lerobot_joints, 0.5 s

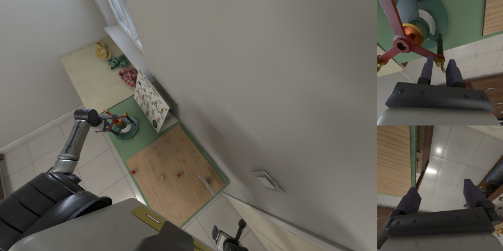R joints -58 15 -6 137 3 -78 15, 50 -250 203, 0 0 -100, 0 -100 0, 94. L joints -25 36 33 94 42 -89 -79, 227 618 214, 0 0 -100, -82 -57 0, 30. Torso joints 617. Base. Head 27 68. Camera 211 26 961, 33 17 -93, 46 -89 0
{"right_j1.pos": -57.9, "right_j2.pos": 15.4, "right_j3.pos": -5.8, "right_j4.pos": 136.7, "right_j5.pos": 3.1, "right_j6.pos": -77.6, "right_j7.pos": 15.5, "right_grip.pos": 100, "left_j1.pos": -24.9, "left_j2.pos": 35.5, "left_j3.pos": 33.1, "left_j4.pos": 93.6, "left_j5.pos": 41.9, "left_j6.pos": -89.1, "left_j7.pos": -79.0, "left_grip.pos": 32, "t1.pos": 617.0, "forward.pos": 0.0, "left.pos": 0.0, "turn_left.pos": 0.0, "pan.pos": 27.2, "tilt.pos": 68.0}

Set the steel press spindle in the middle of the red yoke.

{"right_j1.pos": -58.0, "right_j2.pos": 15.4, "right_j3.pos": -5.8, "right_j4.pos": 137.0, "right_j5.pos": 3.1, "right_j6.pos": -77.8, "right_j7.pos": 15.5, "right_grip.pos": 100, "left_j1.pos": -20.0, "left_j2.pos": 33.2, "left_j3.pos": 25.0, "left_j4.pos": 105.5, "left_j5.pos": 38.0, "left_j6.pos": -96.7, "left_j7.pos": -69.9, "left_grip.pos": 43, "t1.pos": 615.5, "forward.pos": 0.0, "left.pos": 0.0, "turn_left.pos": 0.0, "pan.pos": 27.2, "tilt.pos": 68.0}
